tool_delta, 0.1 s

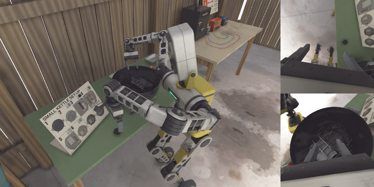R -58 744 1200, 16 68 -71, -98 5 -17, 59. L -120 681 598, 0 100 0, -41 0 91, 110. Base. Camera 1773, 0 64 77, 100 0 0

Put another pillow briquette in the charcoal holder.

R492525470487499514500 L500500500 B500500500
